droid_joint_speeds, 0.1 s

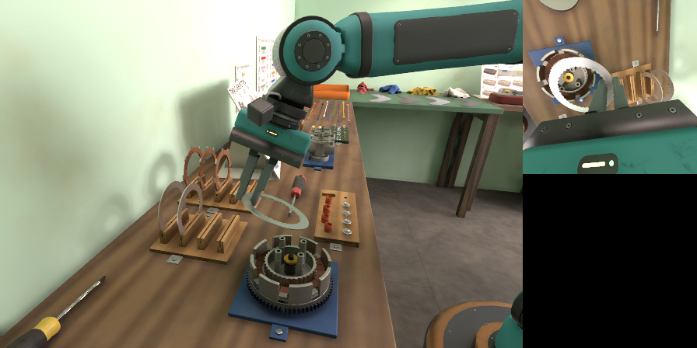R joints -27 5 91 5 63 105, 703 345 152, 29 23 -93, 94 14 32, 12. Camera 532 744 371, 32 -86 -39, -93 -36 1

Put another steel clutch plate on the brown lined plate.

[-0.12, 0.22, -0.10, -0.13, 0.63, 0.23, 1.00]
